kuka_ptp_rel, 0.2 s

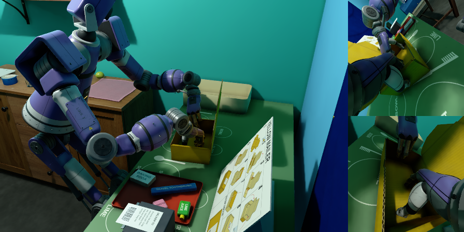R joints 64 23 -53 93 49 -62 -12, 498 14 776, 1 0 -100, 50 87 1, 71, tips 15 3 124, 23 88 125, 6 90 125, -10 41 65. L joints 43 35 -14 101 70 -77 -74, 485 181 800, 29 -3 -96, -4 100 -4, 3, tips 15 -38 122, 23 -56 124, 5 -57 124, -10 -43 56. Torso joints 412. Base. Camera 679 -955 1461, -23 85 -47, 97 25 -2

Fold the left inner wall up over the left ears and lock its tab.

R: PTP_REL {A1 -0.07, A2 0.06, A3 0.00, A4 0.14, A5 -0.05, A6 0.00, A7 0.06}
R: GRIP(68.4)
L: PTP_REL {A1 -0.84, A2 0.24, A3 2.00, A4 -0.50, A5 4.06, A6 0.41, A7 -3.00}
L: GRIP(0.0)
